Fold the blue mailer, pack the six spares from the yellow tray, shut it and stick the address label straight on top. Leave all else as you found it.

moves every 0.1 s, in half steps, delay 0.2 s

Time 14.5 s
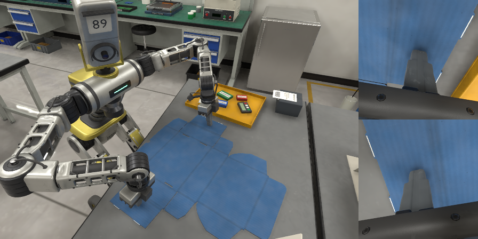C539 R467674354489599507556500583000e403617339 L539674456514598489556501583000e528610533

R544452523498500492540 L502454452505500510540e512468446
R567448514497500489540 L513448428504500512540e516462422
R582466493499502487524 L530466422503500514524
R593490476499502487500 L547490418503502514500
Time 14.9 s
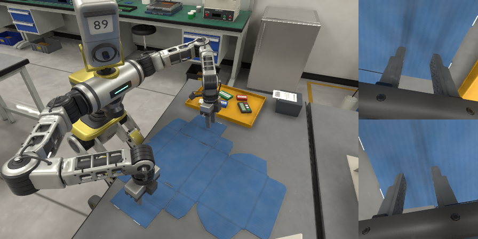C539 R472670356491599507556499583036e406615339 L539670451510599492556501583036e530607527

R590504469497500489500 L551502423501502513500
R576508472496500491500 L545506436501500510500
R559506478498500492500e541498514 L536506450502500508500
R533504485 L520504472
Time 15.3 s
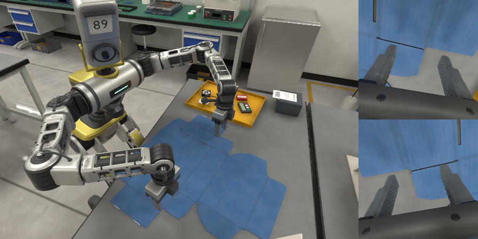C539 R492666351500600505556495583060e419614342 L548666433499600494556505582060e533605508

hold
L502500501
L502500501
R500504500 L500504500
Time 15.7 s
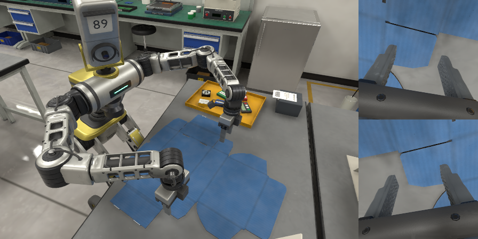C539 R498667349503600505556494583060e425614344 L552667427496600495556506582060e533607499

R502524501 L499524497
R502544504 L499544497
R504544505 L499546497
R502530504 L499532497
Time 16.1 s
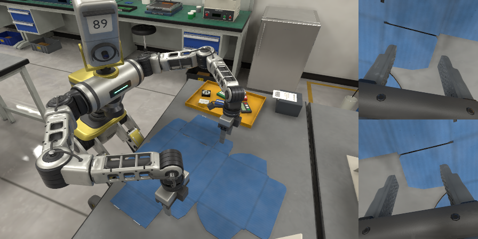C539 R498670349503600505556494583060e425615344 L552670427496600495556506582060e533608499

R502514501
R500506500 L500508500
hold
hold
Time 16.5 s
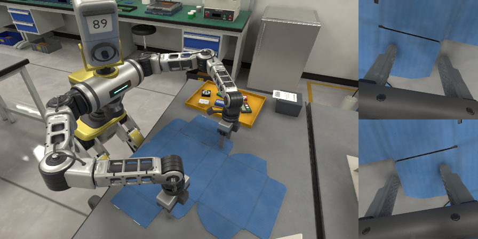C539 R499675350503600504556495583060e425618344 L552675427497600495556506582060e533611498

R504502505 L497504493
R508498510503502499500 L493498489
R508484510510500492500 L493484489489500507500e500492507
R502468504517500487500 L496470495481500512500
R503456507522500483500 L496458495476500516500
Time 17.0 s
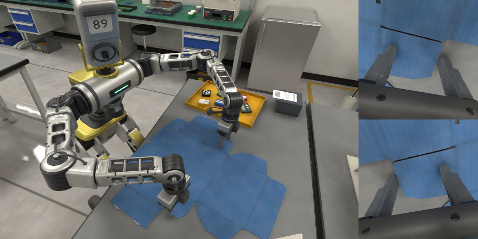C539 R500675351503600505556494582061e426618344 L551675426497600496556505582060e533611497

R506456509524500484500 L494456491475502517500
R509456513524500484500 L491454487476502516500
R511454516521500485500 L489454484479500515500
R514454523517498487500e498490499 L485454479483500513500
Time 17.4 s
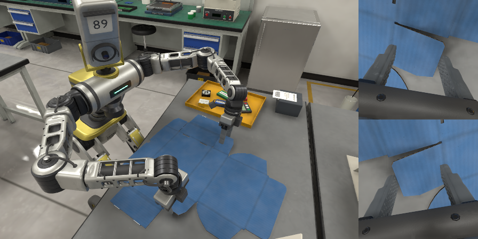C539 R500667351513597518555478580061e421618342 L551667425487597481555523580061e533610503

R514460523515498491500e502486501 L485460479486500510500
R500476500e494494498 L499476502491500506500
R482498472 L518498528
R476528463 L524528537
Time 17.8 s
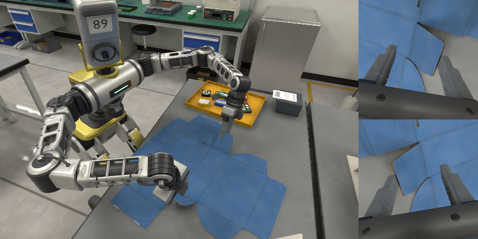C539 R503658355521593530552463577061e420616342 L548658422479593469552537577060e533610505

R483556475 L517556525
R495564492 L505564508e502524508
R505552508 L495552492e501516498
R513518520501500498500 L485518479497500501500e502502485
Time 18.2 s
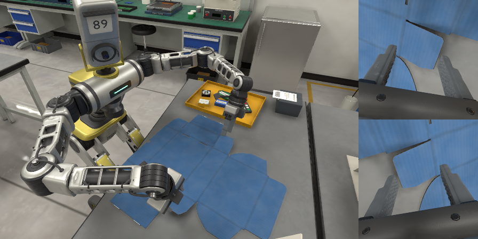C539 R499663350522592532552462576060e416619341 L552663427478592468552539576060e534614510

R520486529502500497500 L480486471
R522460533 L480460468497500501500
R523450538 L476450463
R529452544 L471452456
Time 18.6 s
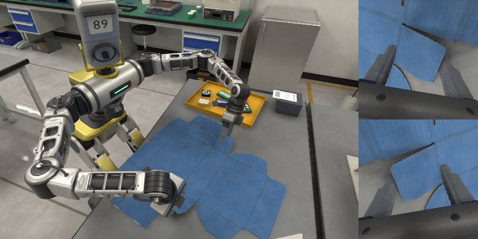C539 R501668352523592532552461576061e417621341 L550668424478592467552540576061e534615508

R535458550503500499500e536478513 L465458450
R539474558e537480516 L461474442499500502500
R542492562504500498500 L458492438496500502500
R542518562 L458518438
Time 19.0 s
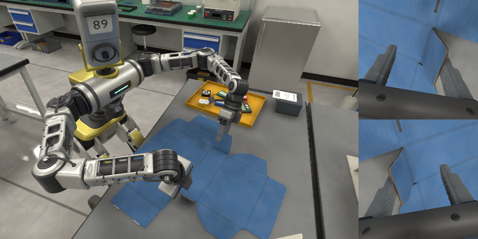C539 R507658362523592533552460576060e423617343 L544658415477591466552541575060e533610502

R537538554 L463540446
R528552541 L472552459e497516463
R520554529 L480554471e498518473
R509536515 L491534485e499512487
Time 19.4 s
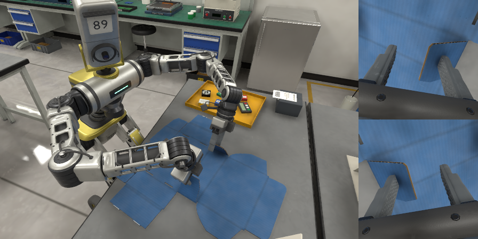C539 R516661374524591534551458575060e431618347 L535661402476591465551542575060e532612492

R502508504 L498510496
R495470490 L508470510
R486444477 L516444524
R471440456 L529440544
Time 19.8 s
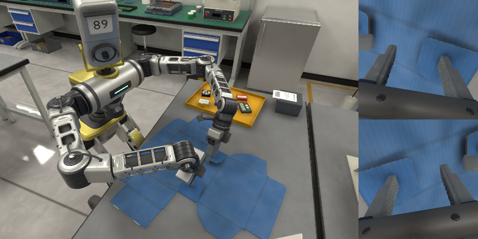C539 R518668378524591534551458575060e434621348 L533668399476591465551542575060e532614488

R456454446 L534452559
R434480470495500504500e442482475 L503480570507500497500e503480563
R414504505489500507500 L465504577511500493500e501478567
R405516520485500509500 L445518584515500491500
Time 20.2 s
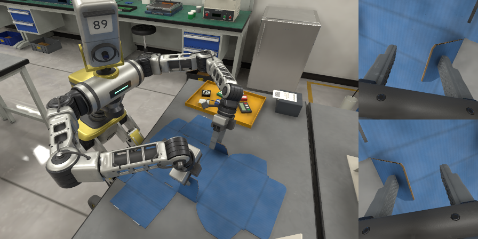C539 R513657370524591534551458575060e428617345 L538657407476591465551542575060e533610496

R403520522486500510500 L443520582515500491500
R403518522486500510500 L443518582515500491500
R402518521486500510500 L443518582515500491500
R403518522485500512500 L443518582515500491500e489488552
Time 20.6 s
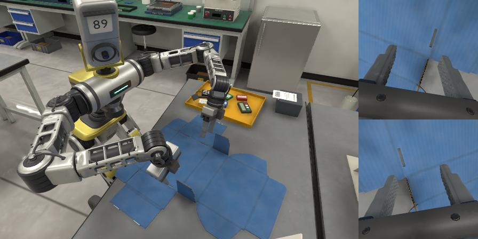C539 R493659373519595526553468578060e414615341 L529659424482595473553532578060e533607511

R403518522485500512500 L444518581514500492500e486488548
R403516522486500510500 L444516581514502492500
R402518521488500511500 L443518582515502491500
R403518522486500510500e447496502 L443518582515500491500
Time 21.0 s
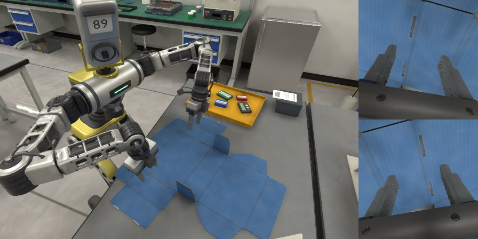C539 R473663377512598515555481581060e401615339 L517663442489598483555520581060e530605522

R409516521486500510500 L448516576514500492500
R444508514 L467508548509500496500
R481504504
hold
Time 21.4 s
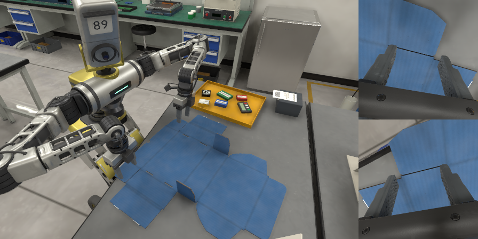C539 R452666382505600505556493582060e390615339 L505666459496600493557508582060e527605532

hold
R500522500 L499524497
R502544501 L498546496e507506485
R502542501 L498544496e507508485
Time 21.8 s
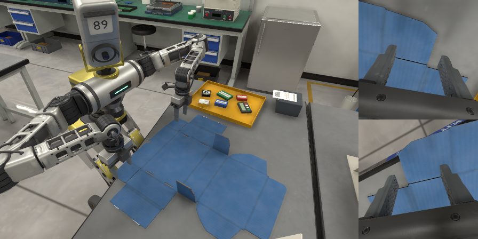C539 R450667383504600505557494582060e388615339 L504667461496600495556506582060e527605532

R502526504 L498524496
R505512508 L495512492
R508500510 L493502489
R507484507509500494500 L495486490490500505500
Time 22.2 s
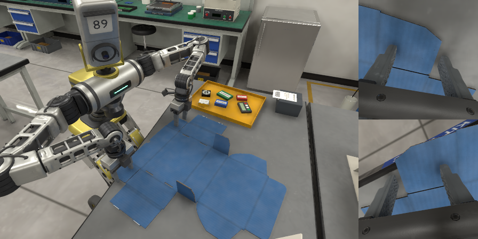C539 R450674383504600505557494582060e389617339 L503674460496600495556506582060e529607530

R504470505517500487500 L496470495481500512500
R503460507522500483500 L496458495476500516500
R506458509524498484500 L495456492476500516500
R510456511524500484500 L492454486476500516500
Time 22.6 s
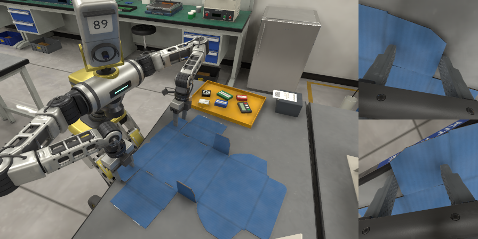C539 R451672384507599510556487582061e386617339 L502672459493599489556513582061e528608533

R510454514521500485500 L489454484479500515500
R512454519517500487500 L487456480483500513500
R513460517513500491500 L487460483487500509500
R498476496508500495500 L504476505492500505500
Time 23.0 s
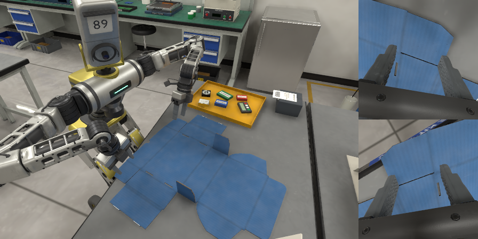C539 R453662386518595526554468578060e378618341 L501663456482595473554532578060e524610542

R480498471 L520498529
R476530466 L523530535
R483556475 L516556527
R494564491 L506562509
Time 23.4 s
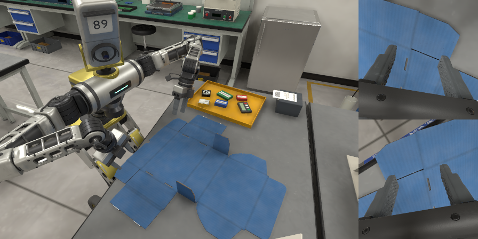C539 R452657386523592532552461576060e373618343 L501657457478592467552539576060e521611547

R505552508 L495552492
R513520520501500498500 L485520479500500500500e517492477
R518486528503500499500 L482486472497500501500e516480470
R521460530 L480460468
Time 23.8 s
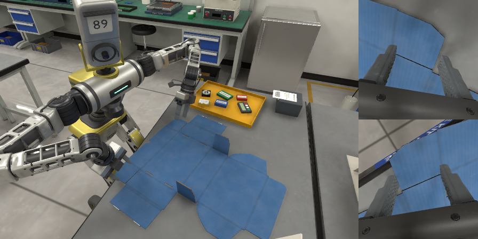C539 R451669383522592532552461576060e370621344 L503669460478592468552539576060e519616549

R524450534 L478450467
R528452541e552472485 L472452459
R533460549501500498500e564470488 L467460451499500502500
R539474558 L461474442
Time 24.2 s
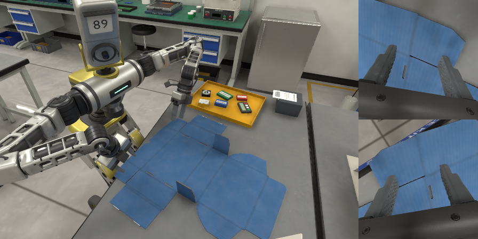C539 R455663390523592533552460576060e377619341 L499663453478592467552540575060e523611543

R542492562504500498500 L458492438496500502500
R541516559 L460518439
R537538554 L463538446e517492424
R529552544 L470550457
